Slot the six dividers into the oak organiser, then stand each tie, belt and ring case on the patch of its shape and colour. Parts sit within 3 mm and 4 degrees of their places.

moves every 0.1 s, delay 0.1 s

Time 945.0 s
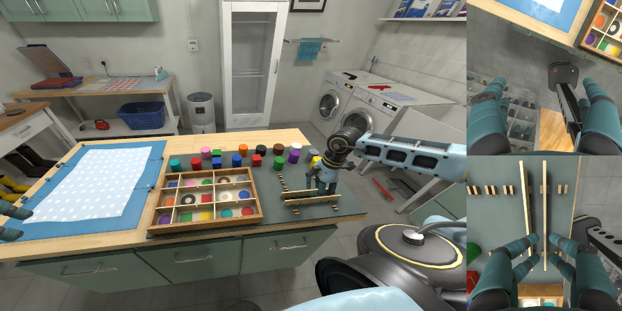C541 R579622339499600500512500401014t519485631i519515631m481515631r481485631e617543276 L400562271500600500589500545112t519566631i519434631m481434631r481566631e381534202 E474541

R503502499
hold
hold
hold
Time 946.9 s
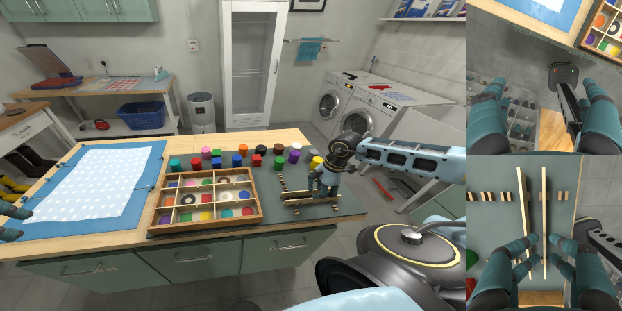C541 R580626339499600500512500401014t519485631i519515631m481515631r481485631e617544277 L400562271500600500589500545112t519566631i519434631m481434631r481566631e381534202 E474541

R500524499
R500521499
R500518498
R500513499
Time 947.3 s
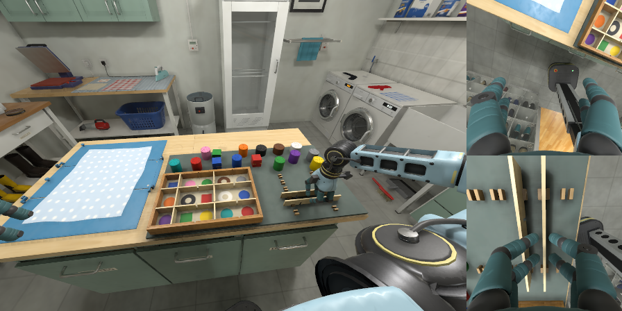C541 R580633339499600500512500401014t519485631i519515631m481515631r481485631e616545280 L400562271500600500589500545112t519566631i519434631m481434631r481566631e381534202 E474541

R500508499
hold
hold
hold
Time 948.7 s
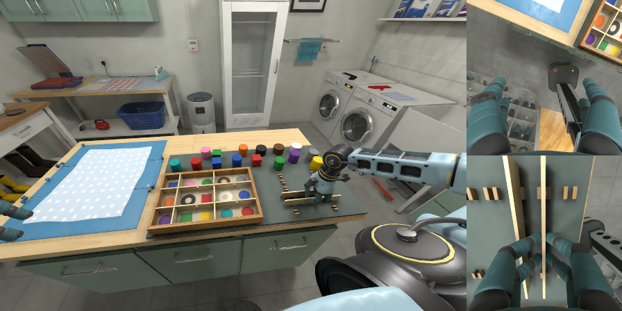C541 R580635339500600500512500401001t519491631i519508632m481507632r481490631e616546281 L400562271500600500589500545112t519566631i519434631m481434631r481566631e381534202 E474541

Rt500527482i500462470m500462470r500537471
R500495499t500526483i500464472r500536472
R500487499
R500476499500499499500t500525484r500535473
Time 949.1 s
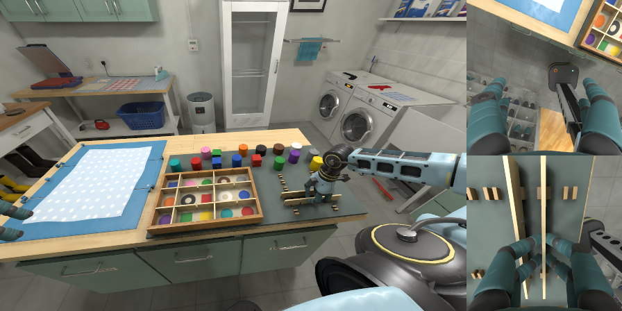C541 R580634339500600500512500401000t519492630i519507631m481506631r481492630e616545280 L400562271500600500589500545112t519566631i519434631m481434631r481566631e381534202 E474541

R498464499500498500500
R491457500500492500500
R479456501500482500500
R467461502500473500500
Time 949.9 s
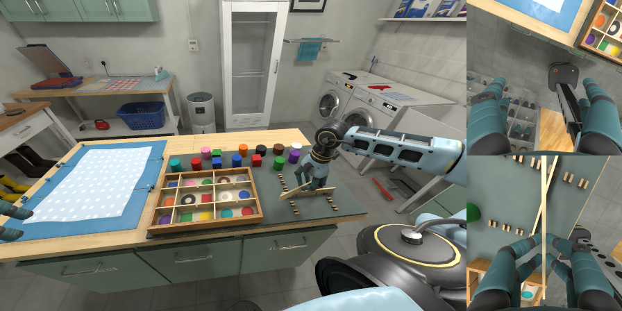C541 R563614341500600500553500415000t519493630i519507631m481506631r481492630e615548285 L400562271500600500589500545112t519566631i519434631m481434631r481566631e381534202 E474541

R439494505500463500500
R437496505500463501500
R435498506500463501500
R434499506500463501500e459532549
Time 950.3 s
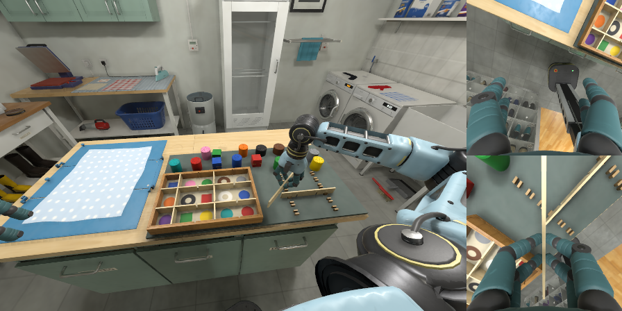C541 R544613343500600500582500443000t519493630i519507631m481506631r481492630e607558300 L400562271500600500589500545112t519566631i519434631m481434631r481566631e381534201 E474541

R432500506500463501500
R431502506501463500500
R430505506501463500500
R433509505501465500500
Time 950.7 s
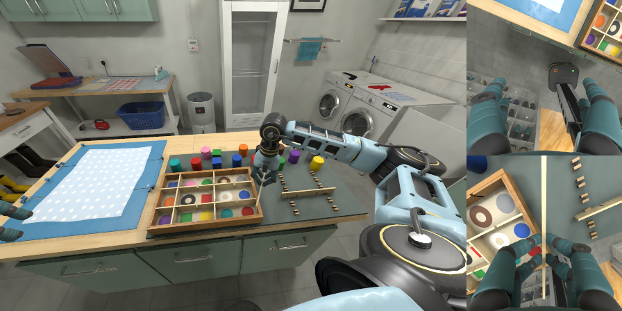C541 R523614345500600500598499479000t519493630i519507631m481506631r481492630e592567314 L400562270500600500589500545112t519566631i519434631m481434631r481566631e381534201 E474541

R438514505500468501500
R450519504500475501500
R464523503501484501500
R479521501501492501500
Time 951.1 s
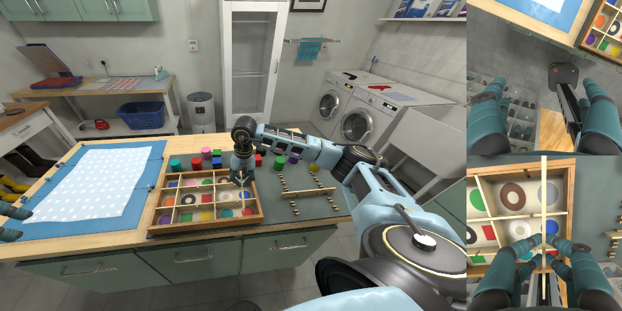C541 R506619346501600499600500509000t519493630i519507631m481506631r481492630e577573321 L400562270500600500589500545112t519566631i519434631m481434631r481566631e382534201 E474541

hold
hold
R500502499
hold
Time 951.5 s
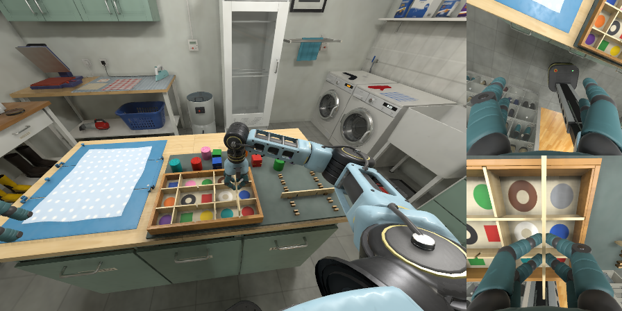C541 R503622347500600500599500512000t519493630i519507631m481506631r481492630e575574322 L400562270500600500589500545112t519566631i519434631m481434631r481566631e382534201 E474541

hold
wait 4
R502499500
hold
hold
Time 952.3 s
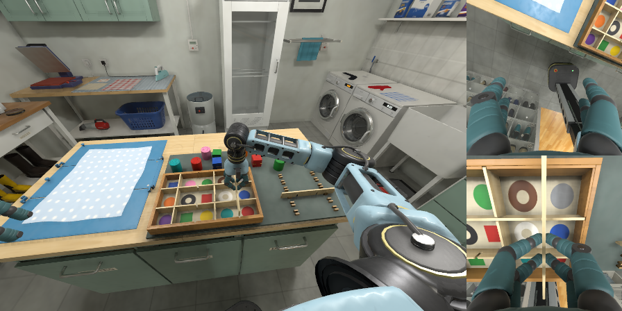C541 R503622347500600500599500512000t519493630i519507631m481506631r481492630e575574322 L400562270500600500589500545112t519566631i519434631m481434631r481566631e382534201 E474541

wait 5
R500501498500499500500
R500503498498499499500
R500505498497498499500
R500506498497499499500
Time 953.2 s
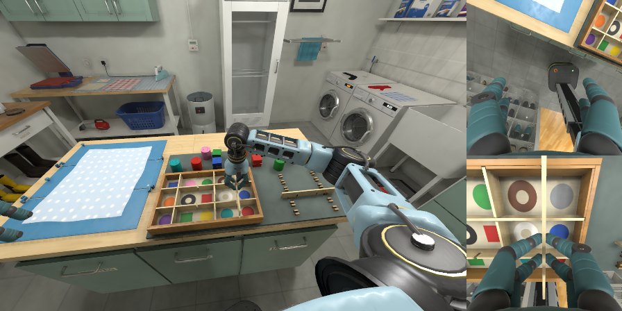C541 R503623347500600499599500512000t519493630i519507631m481506631r481492630e575575322 L400562270500600500589500545112t519566631i519434631m481434631r481566631e382534201 E474541

R500506499
R500505500t500524485m500463470
R501504501
R501503501501500500500
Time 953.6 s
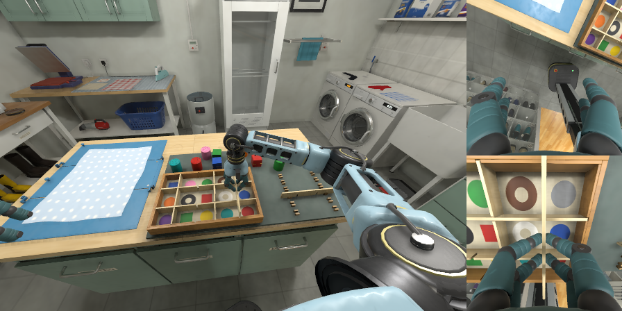C541 R503625347501600497599499513000t519493630i519507631m481506631r481492630e574575322 L400562270500600500589500545112t519566631i519434631m481434631r481566631e382534201 E474541

R501504500502500500500
R501505499503500500500
R501505498
hold
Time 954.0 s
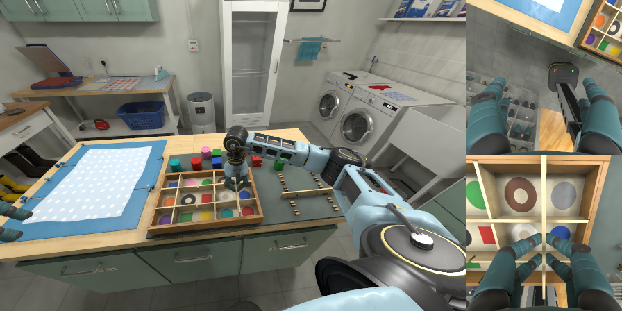C541 R503626347501600499599499513000t519492630i519507631m481506631r481492630e575576321 L400562270500600500589500545112t519566631i519434631m481434631r481566631e382534201 E474541

hold
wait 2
R501500499
R501502499
R501504499
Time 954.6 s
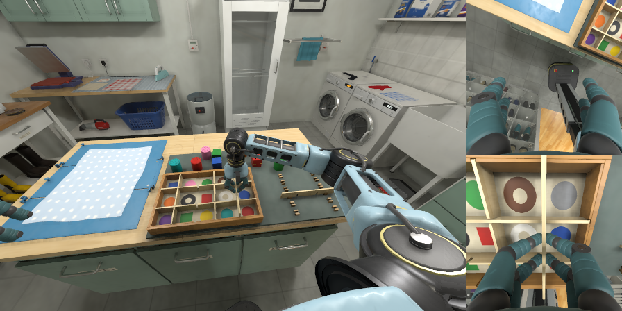C541 R503627347501600499599499513000t519492630i519507631m481506631r481492630e575576321 L400562270500600500589500545112t519566631i519434631m481434631r481566631e382534201 E474541

R500506499
R500507499
R500507499
R501507499
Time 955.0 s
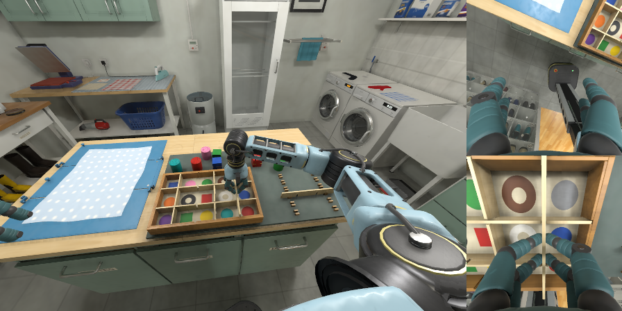C541 R503629347501600499599499513000t519492630i519507631m481506631r481492630e575577321 L400562270500600500589500545112t519566631i519434631m481434631r481566631e382534201 E474541

R501507499
R501508499
R501508499
R501508499
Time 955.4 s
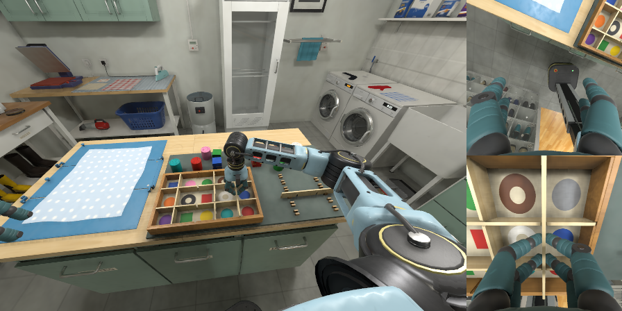C541 R503631347501600499599499513000t519492630i519507631m481506631r481492630e575577321 L400562270500600500589500545112t519566631i519434631m481434631r481566631e382534201 E474541

R501507499
R501507499
hold
hold
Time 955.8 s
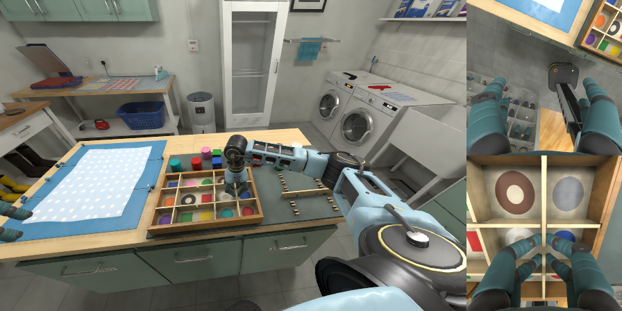C541 R503634347501600499599499513000t519492630i519507631m481506631r481492630e575578321 L400562270500600500589500545112t519566631i519434631m481434631r481566631e382534201 E474541

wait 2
R500502499
R501504499
R501505499499500501500
hold
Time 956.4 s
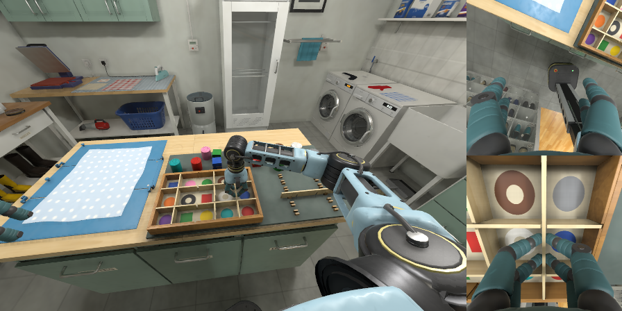C541 R503634347501600499599499513000t519493630i519507631m481506631r481492630e575578321 L400562270500600500589500545112t519566631i519434631m481434631r481566631e382534202 E474541

hold
R500500500500500500500
hold
hold
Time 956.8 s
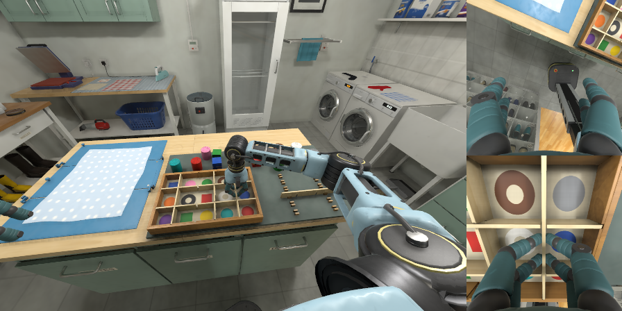C541 R503634347500600499599500513000t519493630i519507631m481506631r481492630e575578321 L400562271500600500589500545112t519566631i519434631m481434631r481566631e382534202 E474541

hold
R501500499
hold
R501501499
R501503500
R501505500
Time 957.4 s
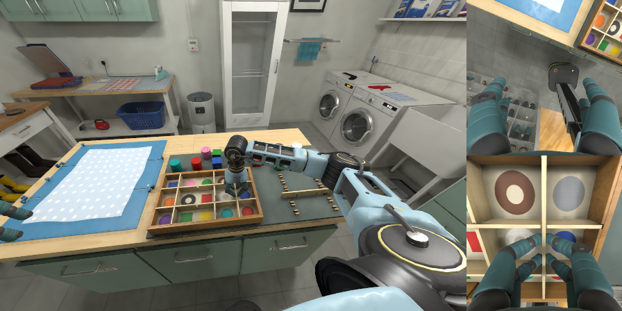C541 R503634347500600499599500513000t519493630i519507631m481506631r481492630e575578321 L400562270500600500589500545112t519566631i519434631m481434631r481566631e382534201 E474541

hold
hold
R501505500499500500500
hold
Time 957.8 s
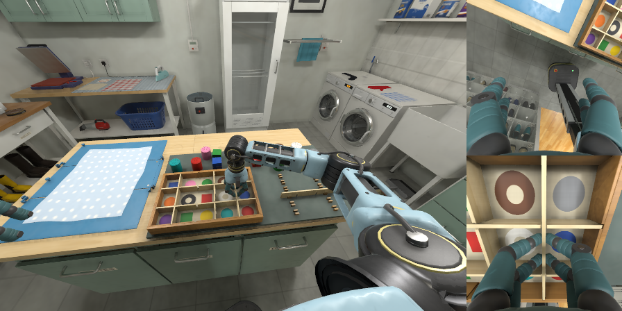C541 R503634347500600499599500513000t519493630i519507631m481506631r481492630e575578321 L400562271500600500589500545112t519566631i519434631m481434631r481566631e382534202 E474541

R501500500500500500500
hold
Rt500523486r500536472
hold
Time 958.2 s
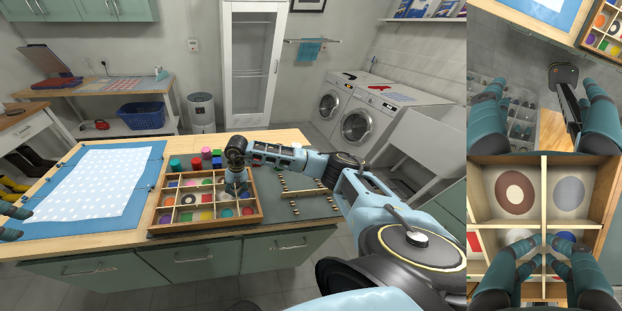C541 R503634347500600499599500513000t519493630i519507631m481506631r481492630e575578321 L400562271500600500589500545112t519566631i519434631m481434631r481566631e382534202 E474541

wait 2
R501502499
R501504499500500499500
R501506499
hold
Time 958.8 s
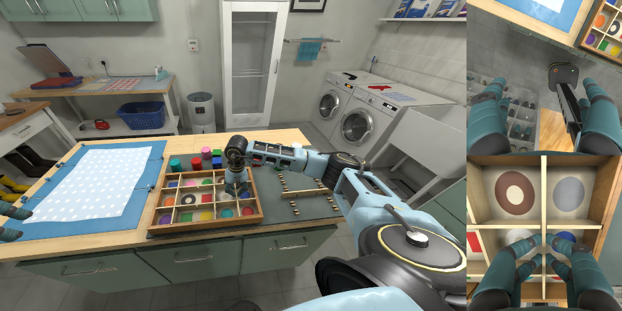C541 R503634347501600499599500513000t519492630i519507631m481506631r481492630e575578321 L400562270500600500589500545112t519566631i519434631m481434631r481566631e382534202 E474541

hold
R501500500500500500500
R501500499
hold
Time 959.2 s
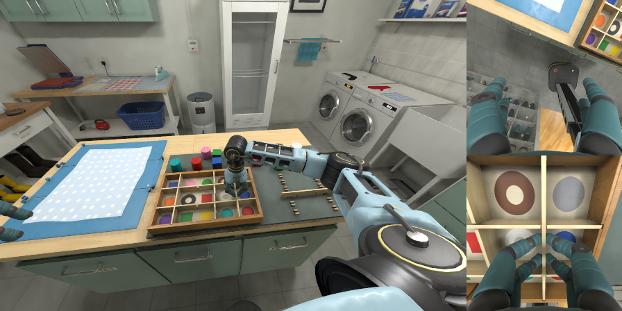C541 R503634347501600499599499513000t519492630i519507631m481506631r481492630e574578321 L400562271500600500589500545112t519566631i519434631m481434631r481566631e382534202 E474541

hold
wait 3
R501502499
R501505499
R501506499
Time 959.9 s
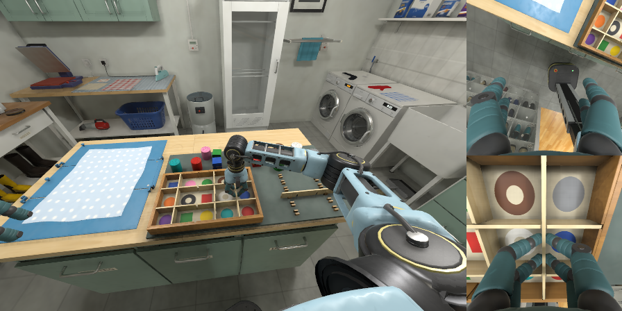C541 R503634347501600499599499513000t519492630i519507631m481506631r481492630e575578321 L400562270500600500589500545112t519566631i519434631m481434631r481566631e382534201 E474541

hold
R501506499
hold
R501500500
hold
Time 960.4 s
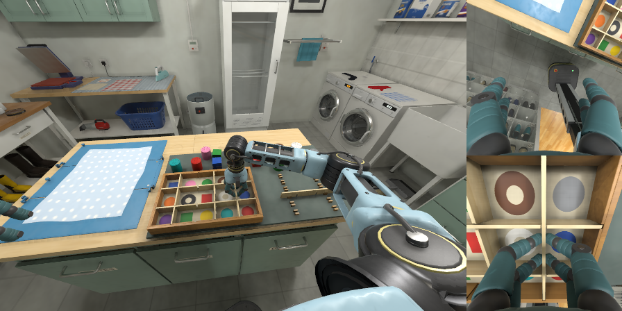C541 R503634347501600499599499513000t519492630i519507631m481506631r481492630e574578321 L400562271500600500589500545112t519566631i519434631m481434631r481566631e382534202 E474541

hold
hold
hold
hold
R501500499
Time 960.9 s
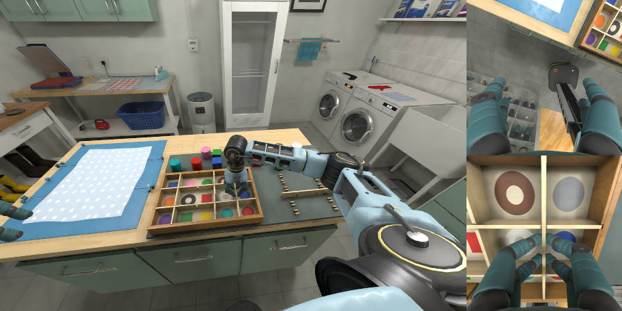C541 R503634347501600499599499513000t519492630i519507631m481506631r481492630e575578321 L400562270500600500589500545112t519566631i519434631m481434631r481566631e382534201 E474541

R501498499
R501495499
R501493499
R501491499
R500491498
R500491499
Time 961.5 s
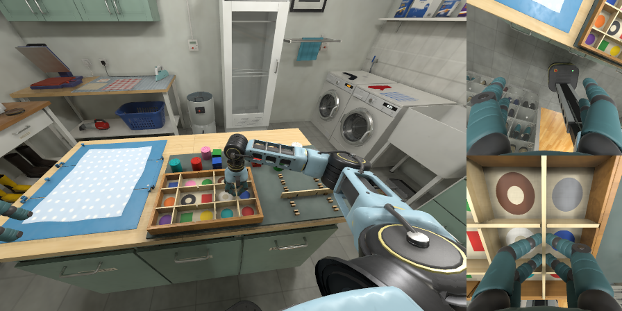C541 R503632347501600499599499513000t519492630i519507631m481506631r481492630e575577321 L400562270500600500589500545112t519566631i519434631m481434631r481566631e382534201 E474541

R500491499
R501492499
R501492499
R501492499
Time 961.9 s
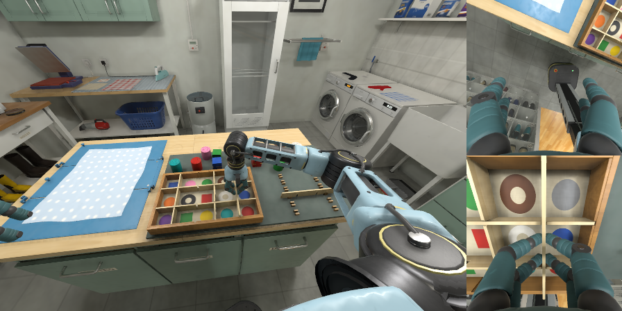C541 R503629347501600499599499513000t519492630i519507631m481506631r481492630e575577321 L400562270500600500589500545112t519566631i519434631m481434631r481566631e382534201 E474541

R500491499
R500491499
R500491499
R501492499
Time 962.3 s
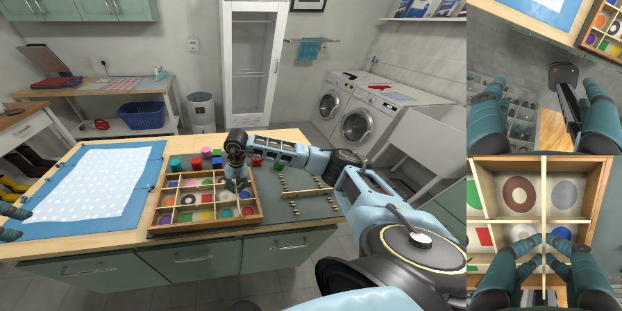C541 R503627347501600499599499513000t519492630i519507631m481506631r481492630e575576321 L400562270500600500589500545112t519566631i519434631m481434631r481566631e382534201 E474541

R501492499
R501493499
R501494499
hold
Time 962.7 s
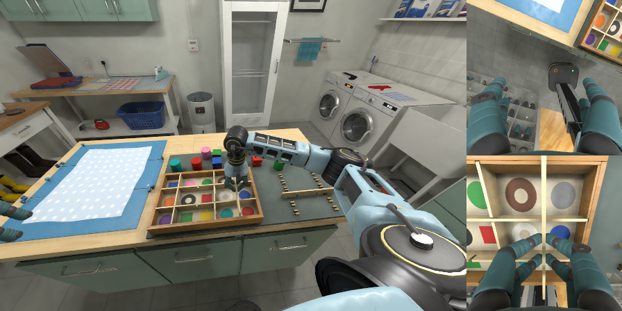C541 R503625346501600499599499513000t519492630i519507631m481506631r481492630e575575322 L400562270500600500589500545112t519566631i519434631m481434631r481566631e382534201 E474541

hold
hold
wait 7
R500500499499500500500
R499501499498500499500
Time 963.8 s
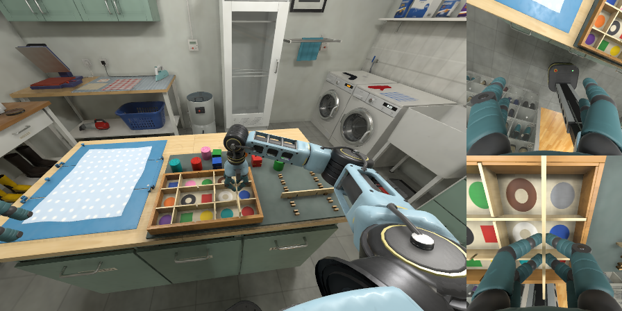C541 R503624347501600499599499513000t519492630i519507631m481506631r481492630e575575322 L400562270500600500589500545112t519566631i519434631m481434631r481566631e382534201 E474541

R499502499497500499500
R499502499497500499500
R501501499
hold
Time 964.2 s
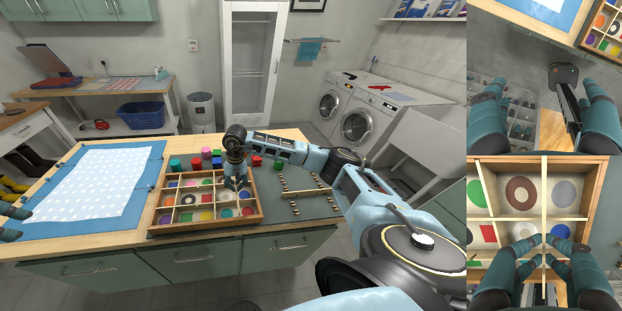C541 R503625346502600496599498513000t519493630i519507631m481506631r481492630e573575322 L400562270500600500589500545112t519566631i519434631m481434631r481566631e382534201 E474541

hold
R502500500
hold
R502500500
hold
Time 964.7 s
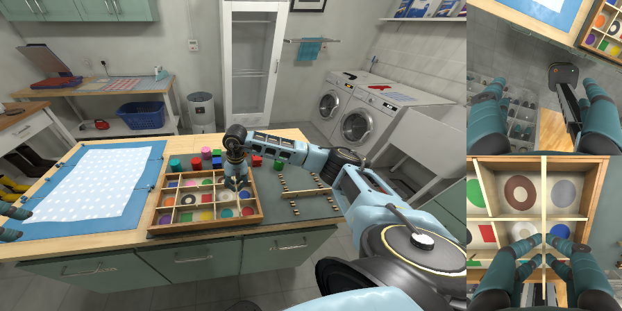C541 R503625347502600496599498513000t519492630i519507631m481506631r481492630e574575322 L400562270500600500589500545112t519566631i519434631m481434631r481566631e382534201 E474541

R502500499
R501500499
R500500499
R500501500
R500502501
R499502501500501500500
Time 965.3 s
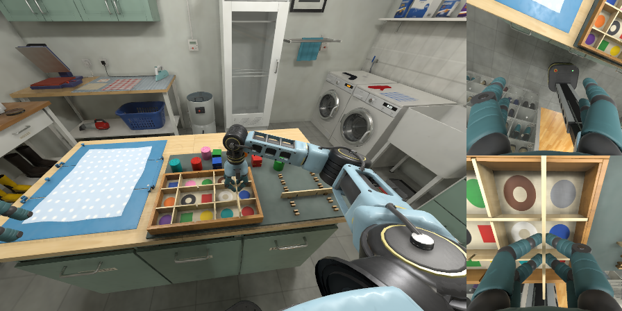C541 R503625347502600496599498513000t519492630i519507631m481506631r481492630e574575322 L400562270500600500589500545112t519566631i519434631m481434631r481566631e382534201 E474541

hold
R499501499501501501500
R500502499502501501500
hold
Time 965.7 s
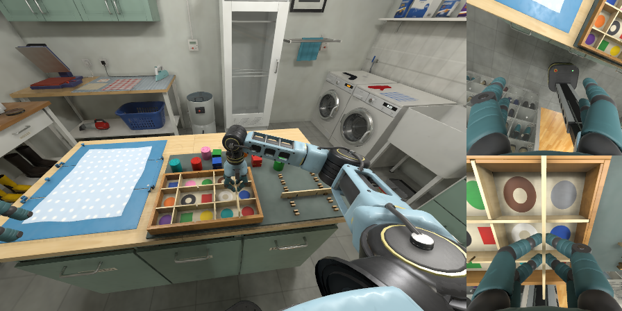C541 R503626347502600496599499512000t519492630i519507631m481506631r481492630e573576322 L400562270500600500589500545112t519566631i519434631m481434631r481566631e382534201 E474541

R501501499502500500500
R502501499501499500500
hold
R502501499501499500500
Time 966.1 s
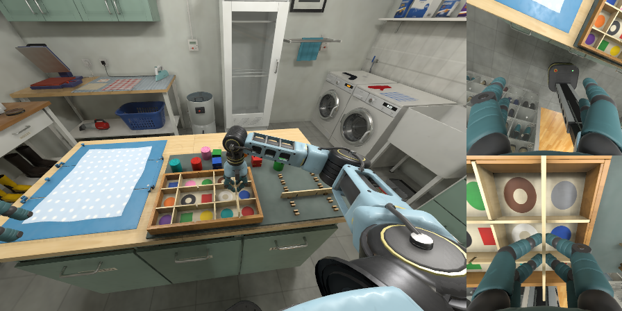C541 R503626347502600497599499512000t519492630i519507631m481506631r481492630e574576322 L400562270500600500589500545112t519566631i519434631m481434631r481566631e382534201 E474541

R502500499501499500500
R502500499
R502500499501499500500
hold
